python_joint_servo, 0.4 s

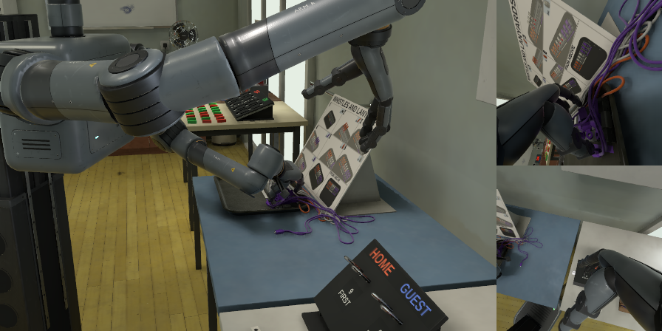R joints 80 49 -44 57 -88 107 -152, 588 -138 385, -62 24 -75, 78 15 -61, 96, tips 17 -13 122, 29 106 123, 6 107 125, -18 107 121. L joints 2 44 -33 107 -17 -106 70, 435 420 38, -29 51 -81, -67 -71 -21, 47, tips 15 -3 123, 28 -90 125, 6 -44 75, -13 -40 66. Torso joints 656. Base. Camera 597 -975 558, -18 94 -30, 98 18 -1
right.servo_j([1.389, 0.856, -0.764, 0.994, -1.540, 1.869, -2.650])
right.gripper.move(0.096)
right.move_thumb(0.017, -0.013, 0.122)
right.move_index(0.029, 0.106, 0.123)
right.move_middle(0.006, 0.107, 0.125)
right.move_ring(-0.018, 0.107, 0.121)
left.servo_j([0.027, 0.775, -0.578, 1.869, -0.292, -1.855, 1.220])
left.gripper.move(0.047)
left.move_thumb(0.015, -0.003, 0.123)
left.move_index(0.028, -0.090, 0.125)
left.move_middle(0.006, -0.044, 0.075)
left.move_ring(-0.013, -0.040, 0.066)
torso.move(0.656)
base.move(0.000, 0.000, 0.000)

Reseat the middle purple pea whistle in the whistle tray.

right.servo_j([1.392, 0.853, -0.765, 0.990, -1.541, 1.869, -2.650])
right.move_index(0.029, 0.106, 0.124)
left.servo_j([0.022, 0.775, -0.582, 1.863, -0.296, -1.847, 1.229])
left.move_thumb(0.018, -0.006, 0.124)
left.move_index(0.027, -0.085, 0.125)
